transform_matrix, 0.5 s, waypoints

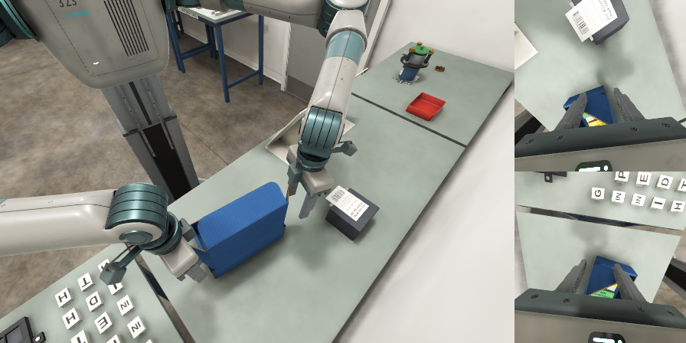R 630 -79 172, 0 6 -100, -99 -17 -1, 66. L 638 231 171, 0 -6 -100, 97 -22 1, 66. Base. Camera 856 -41 723, -53 34 -78, 55 84 -1
right matrix: 0.171 -0.985 0.001 0.630 -0.984 -0.170 0.060 -0.079 -0.059 -0.011 -0.998 0.172; gripper: 0.066
left matrix: 0.224 0.974 -0.001 0.638 0.973 -0.224 -0.059 0.231 -0.057 0.012 -0.998 0.171; gripper: 0.066
base: 0.000 0.000 0.000

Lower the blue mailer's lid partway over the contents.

right matrix: 0.184 -0.983 0.004 0.603 -0.981 -0.183 0.070 -0.041 -0.068 -0.017 -0.998 0.169; gripper: 0.049
left matrix: 0.233 0.972 -0.004 0.611 0.970 -0.233 -0.065 0.195 -0.064 0.011 -0.998 0.169; gripper: 0.058
